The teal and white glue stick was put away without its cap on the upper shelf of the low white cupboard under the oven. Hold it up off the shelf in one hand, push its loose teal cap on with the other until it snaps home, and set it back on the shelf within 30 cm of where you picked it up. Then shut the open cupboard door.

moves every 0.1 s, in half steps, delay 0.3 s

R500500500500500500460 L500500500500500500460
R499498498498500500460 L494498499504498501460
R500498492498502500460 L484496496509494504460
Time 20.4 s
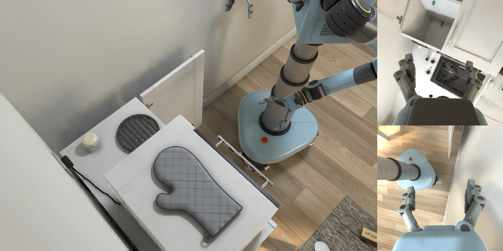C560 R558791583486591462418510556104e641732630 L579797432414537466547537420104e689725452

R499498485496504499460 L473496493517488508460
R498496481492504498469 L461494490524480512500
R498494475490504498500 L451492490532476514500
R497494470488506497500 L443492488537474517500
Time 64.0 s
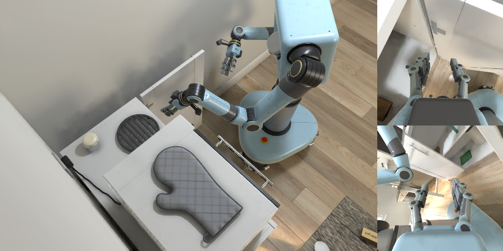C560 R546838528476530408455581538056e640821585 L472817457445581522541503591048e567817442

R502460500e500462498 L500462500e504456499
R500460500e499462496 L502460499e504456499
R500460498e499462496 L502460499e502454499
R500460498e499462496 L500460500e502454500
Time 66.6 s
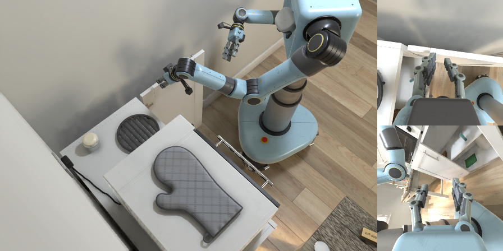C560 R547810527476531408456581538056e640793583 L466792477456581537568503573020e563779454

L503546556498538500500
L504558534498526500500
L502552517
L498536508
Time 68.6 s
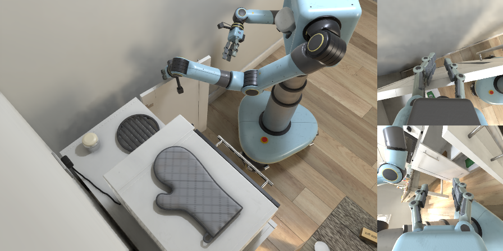C560 R547810528476530408456581538056e640793583 L473807496472583549593510536021e564779463

L544500445492494508500
L539502442490492506500
L536502439491492504500
L531502433493490504500
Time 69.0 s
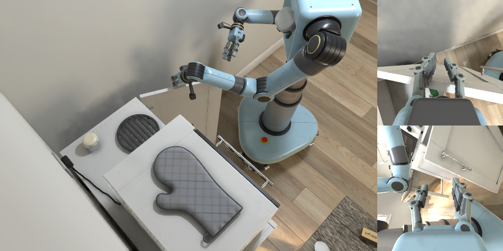C560 R547810528476530408456581538056e640793583 L484807486464583543591520538020e577787461

L525502432493488504500
L521502431493488502500
L515500432493488502500
L509500428491488502500
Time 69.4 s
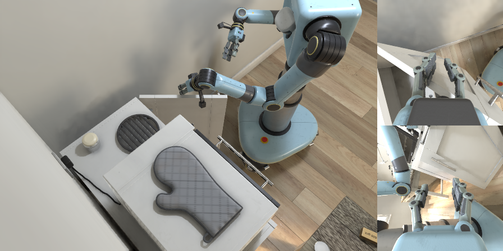C560 R547810528476530408456581538056e640793583 L491807472458584535587526543020e586792453

L504500427491486502500
L499500428493484502500
L495500429493484502500
L490498430494484501500
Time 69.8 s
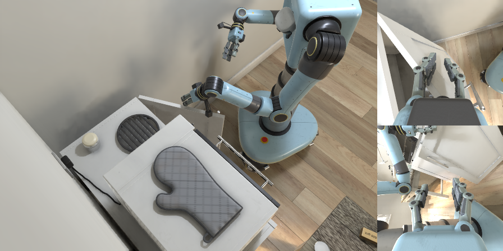C560 R547810528476530408456581538056e640793583 L494807457453585526582530549020e592793439

L487500429494484501500
L482500432494482501500
L482500440494484501500
L483498453496486501500
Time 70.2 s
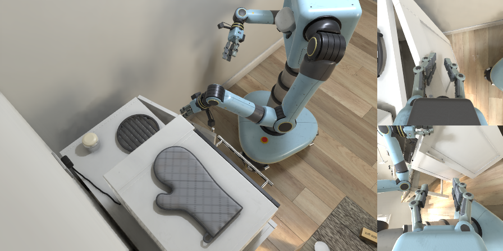C560 R547810528476531408456581538056e640793583 L493807441450585516575533557020e594791426

L486498464496488499500
L490498473498492500500
L494500484498496501500
hold
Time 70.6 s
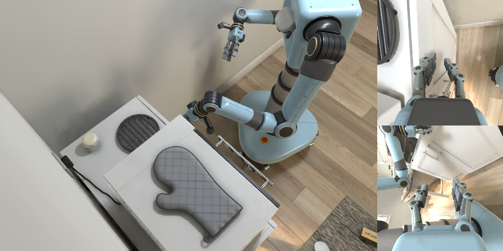C560 R547810527476531408456581538056e640793583 L489808429449586507568536564020e592788418

hold
L500498500
hold
L505498505
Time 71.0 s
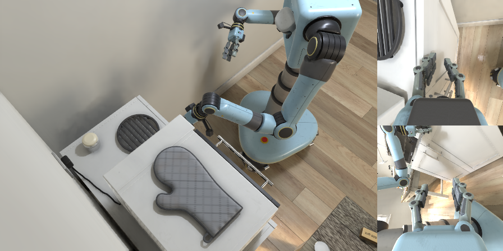C560 R547810528476531408456581538056e640793583 L488808426448586504566537565020e591787416

L517496516
L534492531
L550490547
L556488555500500500540
L560490558500500498540
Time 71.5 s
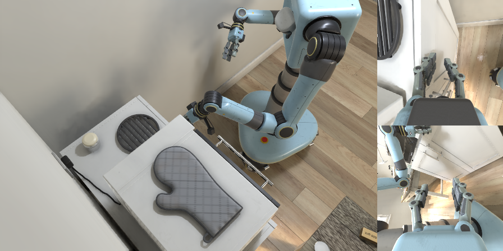C560 R547810527476531408456581538056e640793583 L490807428448585504566537565020e592788417

L554492550500500498540
L540494537500500498540
L523496522500500498540
L508498508500500500540
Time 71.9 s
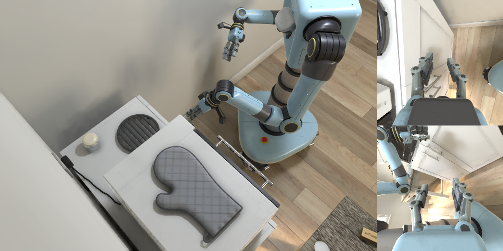C560 R547810527476531408456581538056e640793583 L502805440448586504566537565041e600793426

L501500502500500500528
hold
hold
hold
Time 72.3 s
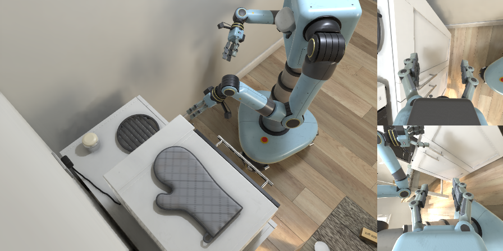C560 R547810527476531408456581538056e640793583 L507804444448585504566537565097e604795433

hold
hold
hold
hold
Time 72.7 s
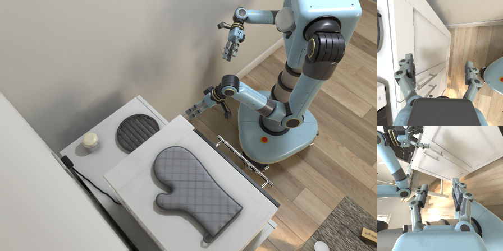C560 R547810527476531408456581538056e640793583 L507804444449586504566537565104e604795433

hold
hold
hold
hold
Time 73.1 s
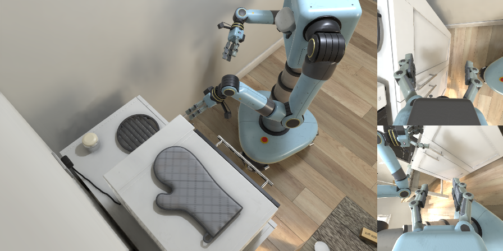C560 R547810527476531408456581538056e640793583 L507804444449586504566537565104e604795433

done
